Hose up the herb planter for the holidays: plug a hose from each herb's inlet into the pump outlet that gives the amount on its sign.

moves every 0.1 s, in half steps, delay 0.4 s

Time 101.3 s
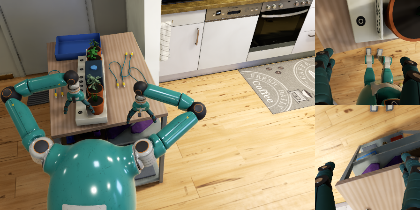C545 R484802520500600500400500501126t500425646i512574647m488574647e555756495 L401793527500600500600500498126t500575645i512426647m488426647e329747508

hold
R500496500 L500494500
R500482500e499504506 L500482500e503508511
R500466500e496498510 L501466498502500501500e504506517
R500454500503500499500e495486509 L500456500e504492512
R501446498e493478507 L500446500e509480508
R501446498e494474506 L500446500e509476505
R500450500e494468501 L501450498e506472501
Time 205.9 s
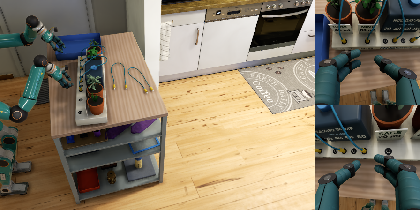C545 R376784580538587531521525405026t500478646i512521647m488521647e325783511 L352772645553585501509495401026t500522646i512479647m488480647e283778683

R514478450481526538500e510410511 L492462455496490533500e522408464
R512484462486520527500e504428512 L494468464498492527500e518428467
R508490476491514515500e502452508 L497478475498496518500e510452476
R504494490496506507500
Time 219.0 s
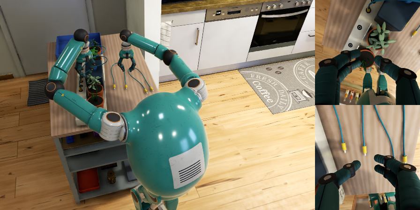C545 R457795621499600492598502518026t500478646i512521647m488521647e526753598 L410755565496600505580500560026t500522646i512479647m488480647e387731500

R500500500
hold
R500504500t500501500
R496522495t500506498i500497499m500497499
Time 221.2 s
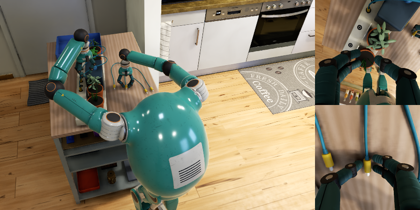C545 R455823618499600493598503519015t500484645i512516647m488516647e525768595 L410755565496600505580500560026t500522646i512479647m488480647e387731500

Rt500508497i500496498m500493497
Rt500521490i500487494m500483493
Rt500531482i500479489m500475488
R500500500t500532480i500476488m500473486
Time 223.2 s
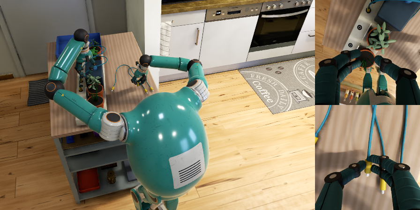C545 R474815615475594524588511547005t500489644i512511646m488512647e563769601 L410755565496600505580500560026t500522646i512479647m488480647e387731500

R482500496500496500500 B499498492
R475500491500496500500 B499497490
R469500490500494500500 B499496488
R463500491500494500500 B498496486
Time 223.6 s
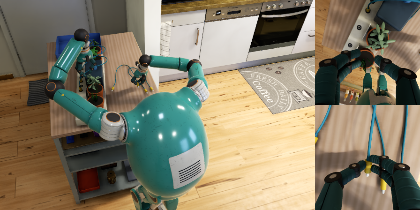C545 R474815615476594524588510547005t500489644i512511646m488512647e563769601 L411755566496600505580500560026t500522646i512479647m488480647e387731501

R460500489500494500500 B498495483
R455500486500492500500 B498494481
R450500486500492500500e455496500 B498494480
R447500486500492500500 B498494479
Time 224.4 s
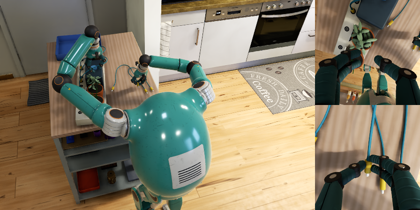C545 R474815615476594524588510547005t500489644i512511646m488512647e562770598 L423755576496600506585500552026t500522646i512479647m488480647e393731512

R441500482500492500500 B498493476
R440500484500490500500 B497493477
R442500483500490500500e449490494 B497493477
R445498482500492500500 B497494478
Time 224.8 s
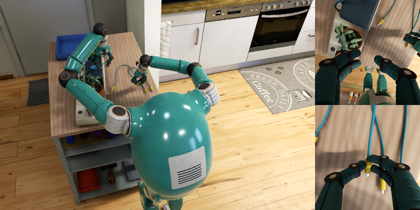C545 R474815615476594524588511547005t500489644i512511646m488512647e563770594 L433755582496600506589500546026t500522646i512479647m488480647e399731520

R448500485500492500500 B498494479
R450502486500492500500 B498494480
R455500489502492501500 B498495482
R460498489502494501500 B498495483
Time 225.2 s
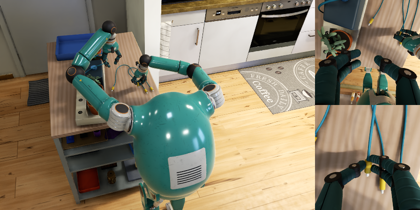C545 R474815615476594524588510547005t500489644i512511646m488512647e562770590 L444755588497600506592500540026t500522646i512479647m488480647e405731529

R464500490500494500500 B498496485
R469500490 B499496488
R475500494500496500500 B499497490
R482500496 B499498492
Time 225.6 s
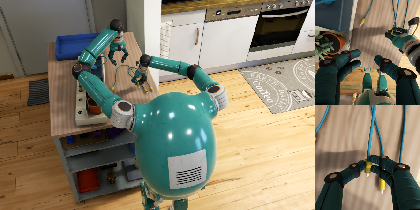C545 R474815615476594525588510547005t500489644i512511646m488512647e562769587 L453755592497600506594500535026t500522646i512479647m488480647e411731536

R488500497 B499499494
R492500497
hold
R500500500500498500500
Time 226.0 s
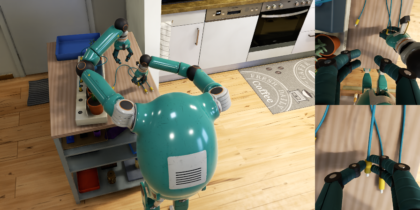C545 R475815615476594525588510547005t500489644i512511646m488512647e561768583 L459755595498600506595500531026t500522646i512479647m488480647e416731541

R500500500
hold
hold
L495510504499488497500e494496494
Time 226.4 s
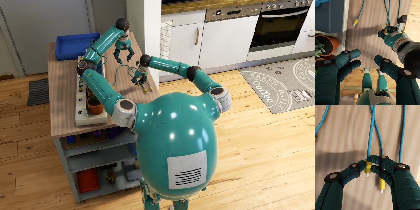C545 R475815615477594525588510546005t500489644i512511646m488512647e561768583 L460755595498600507595500531026t500522646i512479647m488480647e416731541

L489520507500474496500e486488484
L482530510500458493500e481480477
L475538513499446490500e481480477
R500500500 L474542515497440489500e483498482
L473544516496440491500e486512489
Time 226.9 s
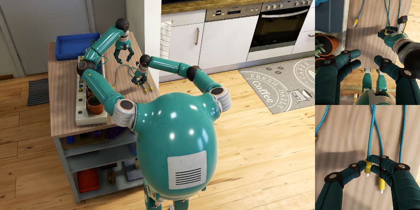C545 R475815615476594525588510547005t500489644i512511646m488512647e561768583 L459757596498600506593499536026t500522646i512479647m488480647e415730540

L473544516496440491500e488516493
L474544515496442491500
L474544515495442490500
L474544515494440491500
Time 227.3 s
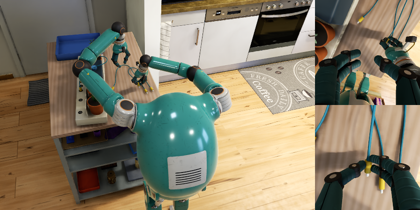C545 R475815615476594525588510547005t500489644i512511646m488512647e561768583 L455763598502600505576495565026t500522646i512479647m488480647e412728536

L474544515494440491500
L474542515493440493500
L474544515491442492500
L476544516491442492500
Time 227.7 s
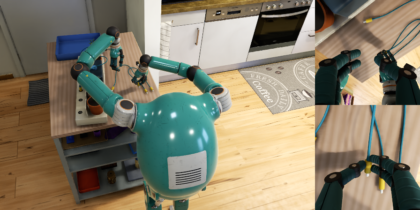C545 R475815615476594525588510547005t500489644i512511646m488512647e561768583 L449773601507600503540494591026t500522646i512479647m488480647e410732535

L474544515491440492500
L474542515490440494500
L474542515490442494500
L475544517490442494500
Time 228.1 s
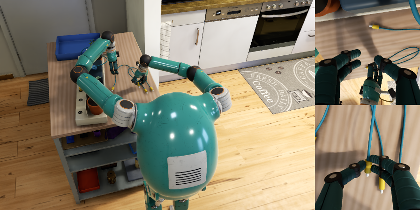C545 R475815615476594525588510547005t500489644i512511646m488512647e561768583 L443784605513599501491500600026t500522646i512479647m488480647e408737535

L473544516487442494500
L474542515487442494500
L474542515487442494500
L474542515487444494500
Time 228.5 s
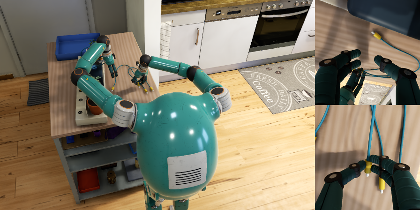C545 R475815615476594525588510547005t500489644i512511646m488512647e561768583 L438793608517598500450509586026t500522646i512479647m488480647e408742536

L466540509488452497500
L460536504490462496500
L460524496493476496500t500507501
L460518492t500510501
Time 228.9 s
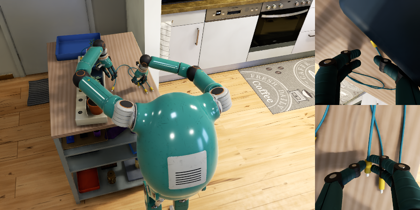C545 R475815615476594525588510547005t500489644i512511646m488512647e561768583 L435800611522598499423518561023t500520645i512479647m488480647e410745538

Lt500512501
Lt500513501
Lt500514501
Lt500514501
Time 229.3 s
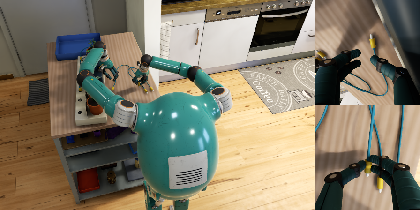C545 R476815615476594525588510547005t500489644i512511646m488512647e561768583 L435805614522597498411521541018t500514645i512479647m488480647e413747540

Lt500514501
Lt500514501
hold
Lt500513500
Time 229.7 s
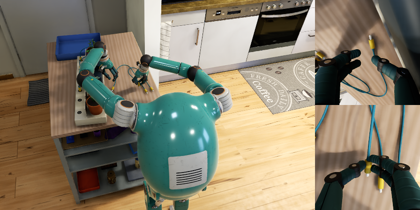C545 R475815615476594525588510547005t500489644i512511646m488512647e561768583 L435805614521598498411520541021t500517645i512479647m488480647e413747540

hold
hold
hold
Lt500509500
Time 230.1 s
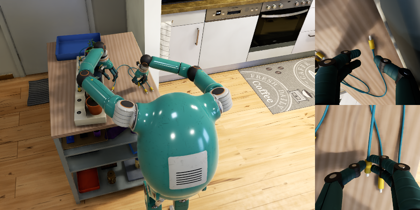C545 R475815615476594525588510547005t500489644i512511646m488512647e561768583 L435805614521598498411520541025t500521646i512479647m488480647e412747540

hold
hold
Lt500508501
Lt500507501
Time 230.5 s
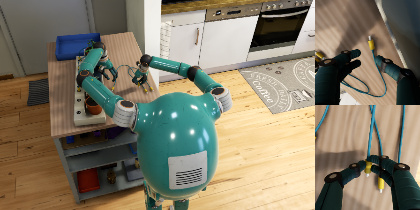C545 R475815615476594525588510547005t500489644i512511646m488512647e561768583 L434806614521598498411521540027t500524645i512479647m488480647e412747540

hold
Lt500505500
Lt500504500
Lt500503500
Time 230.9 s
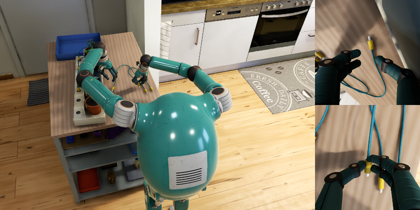C545 R475815615476594525588510547005t500489644i512511646m488512647e561768583 L434806614522598498411521540028t500524645i512479647m488480647e412747540

Lt500503500
Lt500502500
L478508494
Lt500502500
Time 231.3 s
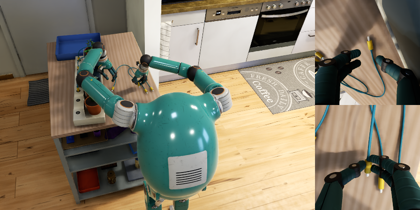C545 R475815615476594525588510547005t500489644i512511646m488512647e561768583 L433806614522598498411521540029t500525646i512479647m488480647e412747540

hold
Lt500502500
hold
Lt500502500
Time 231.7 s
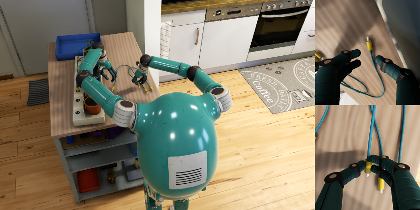C545 R475815615476594525588510547005t500489644i512511646m488512647e561768583 L433806613522598498411521540027t500523646i512479647m488480647e412747540

hold
L484506495499496497500t500502500
hold
Lt500502500
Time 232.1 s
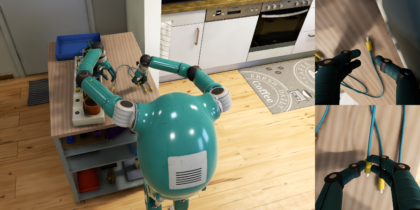C545 R475815615476594525588510547005t500489644i512511646m488512647e561768583 L432806613522597497411522539026t500523646i512479647m488480647e412748540

hold
hold
Lt500502500
hold
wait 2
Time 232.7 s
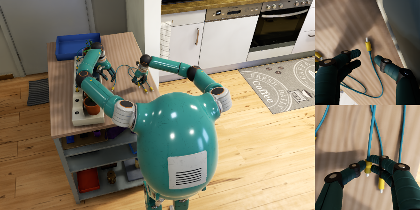C545 R475815615476594525588510547005t500489644i512511646m488512647e561768583 L432806613523597498410522538026t500522645i512479647m488480647e412748540

hold
Lt500501500
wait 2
L499496497501500506500
L511490497502502515500
L524480499504506524500
L536478499504512528500t500499500
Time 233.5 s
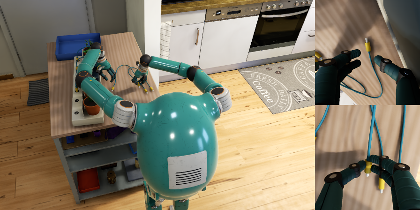C545 R475815615476594525588510547005t500489644i512511646m488512647e561768583 L431806613523597498410522538025t500522645i512479647m488480647e412748539

L534474498502526523500
L527474498502544515500
L520474498500558507500
L517476499501564503500
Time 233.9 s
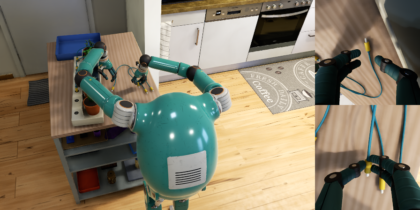C545 R474815615476594525588510547005t500489644i512511646m488512647e561768583 L433805613512599499409512540026t500523645i512479647m488480647e412745539

L515476498500566500500
L514474497500568500500
L515476498500568500500e505482503
L513480498500568500500
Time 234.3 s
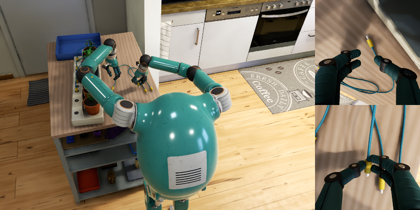C545 R475815615476594525588510547005t500489644i512511646m488512647e561768583 L439799612500600500424500565025t500522645i512479647m488480647e414741541

L507490500499566502500
L502498501498566503500
L498506503498568503500
L495508504498568503500
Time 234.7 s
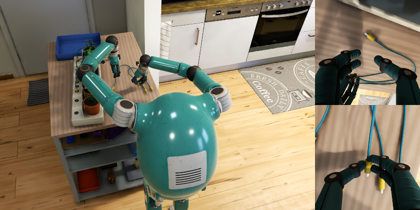C545 R474815615476594525588510547005t500489644i512511646m488512647e561768583 L442794612500600500464500593025t500522645i512479647m488480647e415738542

L495512504497568505500
L495512504497568505500
L495512504495568504500
L493510503495566504500
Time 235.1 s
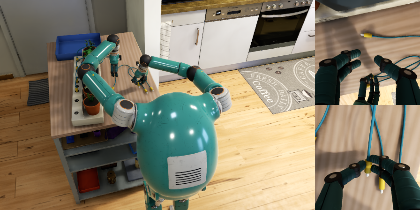C545 R475815615476594525588510547005t500489644i512511646m488512647e561768583 L443793612498600500513500599025t500522645i512479647m488480647e416738542

L493514503495566504500
L492520505493568503500
L491526506491568504500
L490532508491566504500
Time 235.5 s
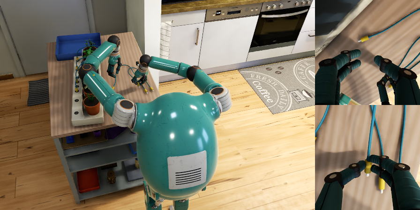C545 R475815615476594525588510547005t500489644i512511646m488512647e561768583 L442795613495600499559504581025t500522645i512479647m488480647e417739543

L489534507490566505500
L489532507491564504500
L492526505492552502500
L493518503492536502500
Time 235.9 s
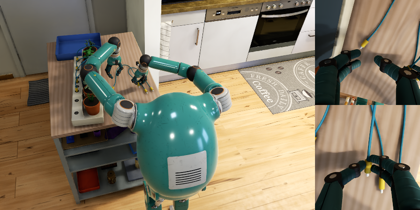C545 R475815615476594525588510547005t500489644i512511646m488512647e561768583 L440799614492600497590509543025t500522645i512479647m488480647e418741545

L496510502496520502500
hold
hold
hold
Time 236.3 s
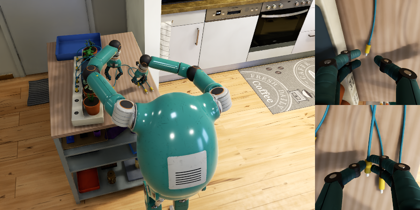C545 R475815615476594525588510547005t500489644i512511646m488512647e561768583 L438806615488599495599512499025t500522645i512479647m488480647e421744547

L499524497499504497500t500498499i500502499m500502499
L499550494499508494500t500493498i500506498m500506498
L495566492499506494500t500498499i500503499m500503499
L494564494500506496500t500493498i500506498m500506498
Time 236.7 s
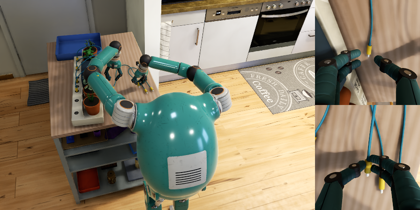C545 R475815615476594525588510547005t500489644i512511646m488512647e561768583 L437807616486599495599513490025t500522645i512479647m488480647e421745547

L496552495t500502501i500499501m500498501
L498534499i500498501
L500518500t500504502
L498510499
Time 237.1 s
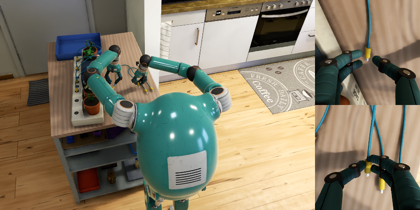C545 R475815615476594525588510547005t500489644i512511646m488512647e561768583 L437815614489599494599510486017t500517644i512483646m488483646e420749547

hold
hold
hold
L500506500t500495500i500504500m500505500
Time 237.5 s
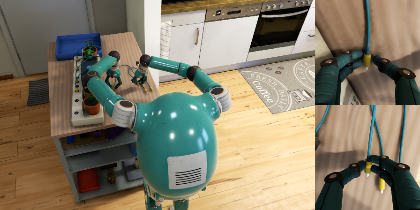C545 R475815615476594525588510547005t500489644i512511646m488512647e561768583 L436824614490599495598509484020t500519645i512482646m488482646e420753546

L500508500
L498508499i500504500m500505500
L497508498499500502500t500496500i500504500m500505500
Lt500496500i500504500m500505500
L496508500t500501500i500504500m500500499
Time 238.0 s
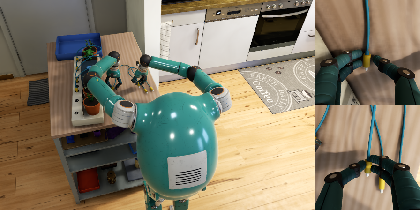C545 R475815615476594525588510547005t500489644i512511646m488512647e561768583 L437824614490599495598509484015t500516645i512484646m488484647e420753546

Lt500501500i500499500m500502499
Lt500488495i500508497m500510496
Lt500476488i500517492m500519492
L498504499t500469482i500524488m500525488
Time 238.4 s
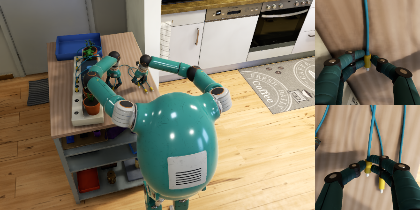C545 R475815615476594525588510547005t500489644i512511646m488512647e561768583 L437824614490599495598509484010t500514645i512487647m488487647e420753546

L498492499m500525487
R502496501 L500476500
R515484502504500500500 L503452502504500500500
R532468506510500504500 L509432501510500499500
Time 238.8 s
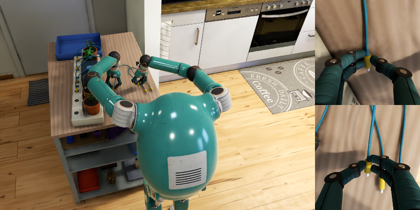C545 R475815615476594525588510547005t500489644i512511646m488512647e561768583 L437824614490599495598509484006t500512644i512489646m488489646e420754546

R550448510515502507500 L519416495524500496500
R565432512517502506500 L527404491536500494500
R573422512520500505500 L532394487545500492500
R573422512522500506500 L535390486549498490500e447450437
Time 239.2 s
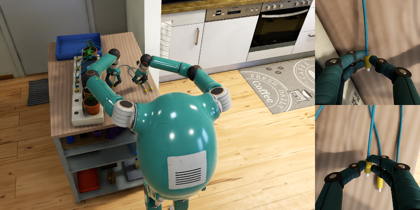C545 R477813615476593527588509547005t500489644i512511646m488512647e562768583 L437817614490599497598510484005t500511644i512489646m488489646e419751546

R573422515521502508500e580468507 L535390489550498488500
R573424515519502507500 L535392489550496488500
R573420515522502506500 L535388489550496491500
R574426513520500505500 L535392489550496491500
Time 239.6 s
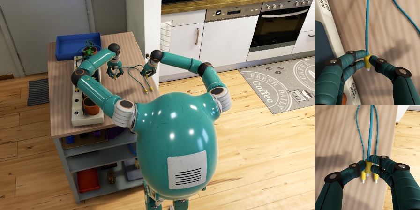C545 R490798618471587539588507548005t500489644i512511646m488512647e578764586 L443796613494597524599509487005t500511644i512489646m488489646e408742536

R573422515522500506500 L535392489549496490500
R573422515521502508500e574466483 L534398491547498492500
R573422515521502508500 L528418494539498494500
R571422514521502508500 L519444495528498494500
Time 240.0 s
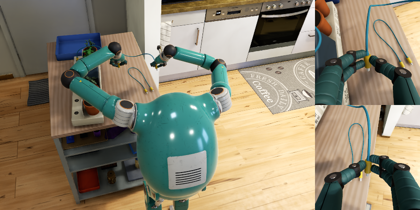C545 R506781622467578553588505548005t500489644i512511646m488512647e595758587 L450772611500581558600505493005t500511644i512489646m488489646e400733523

R571426514520502505500 L508472498514500497500
R567430513517500506500
R552444511516500505500 L500500500
R535462508511500505500
